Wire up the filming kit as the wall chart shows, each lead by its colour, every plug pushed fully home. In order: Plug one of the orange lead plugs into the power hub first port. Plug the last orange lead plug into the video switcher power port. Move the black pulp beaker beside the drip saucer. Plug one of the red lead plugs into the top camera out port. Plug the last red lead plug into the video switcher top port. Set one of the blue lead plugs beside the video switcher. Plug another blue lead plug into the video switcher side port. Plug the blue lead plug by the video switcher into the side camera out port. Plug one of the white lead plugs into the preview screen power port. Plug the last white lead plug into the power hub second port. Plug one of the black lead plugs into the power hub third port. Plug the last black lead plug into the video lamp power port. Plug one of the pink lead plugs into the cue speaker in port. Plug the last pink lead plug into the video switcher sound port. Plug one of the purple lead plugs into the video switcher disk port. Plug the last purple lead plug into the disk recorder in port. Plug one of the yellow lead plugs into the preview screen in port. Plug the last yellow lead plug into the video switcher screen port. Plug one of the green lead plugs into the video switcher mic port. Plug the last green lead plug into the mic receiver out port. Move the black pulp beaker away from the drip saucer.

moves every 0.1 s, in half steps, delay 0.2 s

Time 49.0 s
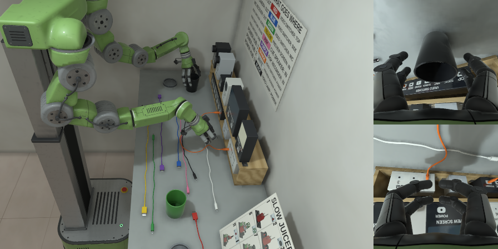C543 R548740492562576516475500597010t518487631i518513631m482514631r482487631e437687455 L529750622534593484543500590111t518564647i518436647m482436647r482564647e450692581

Lt500492500i500509500m500509500r500491500
Lt500489500i500512500m500512500r500488500
Lt500491500i500512500m500512500r500488500
Lt500494500i500512500m500512500r500488500
Lt500496500i500512495m500512495r500488495
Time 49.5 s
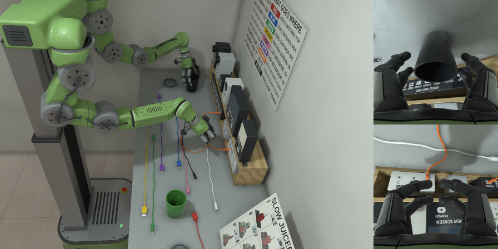C543 R548740492562576516475500597010t518487631i518513631m482514631r482487631e437687455 L529750622534593484543500590096t518556647i518444647m482444647r482556647e450692581

Lt500495500i500512490m500512491r500488491
Lt500493499i500506494m500506493r500494493
Lt500491495i500499502m500500501r500500502
Lt500491492
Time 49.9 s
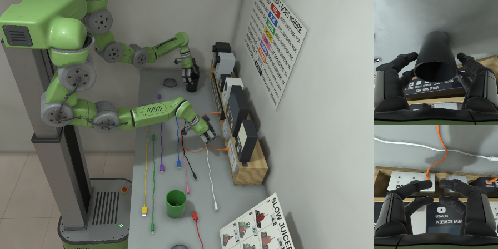C543 R548740492562576516475500597010t518487631i518513631m482514631r482487631e437687455 L529750622534593484543500590074t518549647i518459642m482459642r482542642e450692581

Lt500494497i500508498m500507498r500491498
Lt500497504i500519493m500518494r500483494
Lt500491505i500526491m500525491r500478492
Lt500485502i500525492r500476493
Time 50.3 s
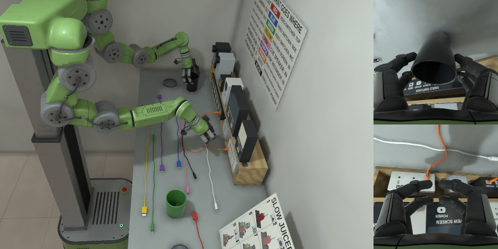C543 R548740492562576516475500597010t518487631i518513631m482514631r482487631e437687455 L529750622534593484543500590068t518543642i518458642m482460641r482540641e450692581

Lt500483499i500522494m500517496
hold
hold
hold
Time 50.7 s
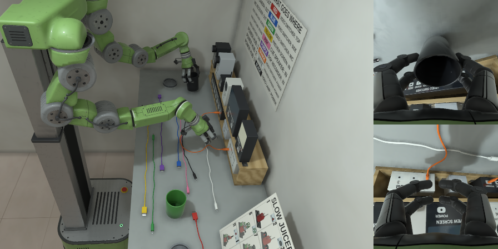C543 R548740492562576516475500597010t518487631i518513631m482514631r482487631e437687455 L529750622534593484543500590066t519544646i518462639m482465638r482541640e450692581

L496488498
L493476497
L488458493
L481446486
L472456466
